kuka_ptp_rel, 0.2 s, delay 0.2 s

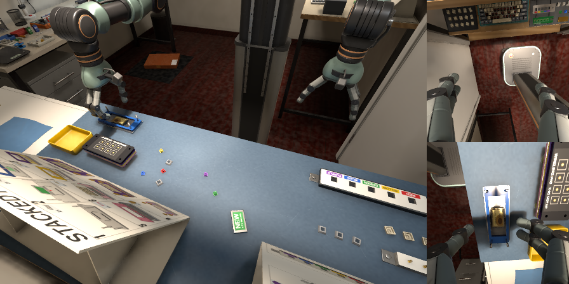R joints -4 20 102 20 -96 5, 399 -338 64, 1 0 -100, 100 -1 1, 72, tips 0 -51 146, 12 38 140, -12 39 142. L joints -46 12 132 9 -85 90, 173 263 62, -1 -1 -100, -13 -99 1, 126, tips 0 75 145, 12 -74 147, -12 -74 147. Torso joints 902. Base. Camera 757 151 471, -61 -27 -75, -37 93 -3

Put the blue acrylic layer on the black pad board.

R: GRIP(54.2)
R: SET_thumb({thumb_x 0.0, thumb_y 4.6, thumb_z -5.5})
R: SET_index({index_x 0.0, index_y -1.4, index_z -1.7})
R: SET_middle({middle_x 0.0, middle_y -1.4, middle_z -2.0})
